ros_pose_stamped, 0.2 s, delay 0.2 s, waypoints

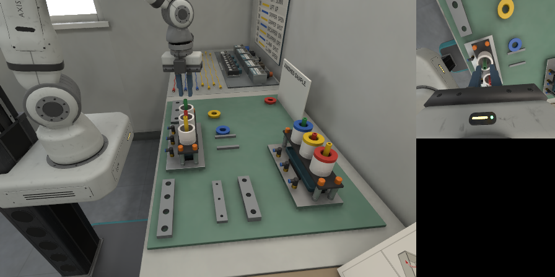R 382 130 998, 0 0 -100, 98 -19 0, 19. Base. Camera 416 -538 1302, 4 80 -59, 100 -7 -3
pose: {position: {x: 0.3819, y: 0.1299, z: 0.9979}, orientation: {x: 0.770, y: 0.638, z: 0.001, w: 0.000}}
gripper: {position: 0.0187}
base: {forward: 0.0000, left: 0.0000, turn_left: 0.000}

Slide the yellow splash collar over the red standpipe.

pose: {position: {x: 0.4249, y: 0.1803, z: 0.9623}, orientation: {x: 0.771, y: 0.636, z: -0.003, w: 0.000}}
gripper: {position: 0.0587}
base: {forward: 0.0001, left: 0.0000, turn_left: 0.000}
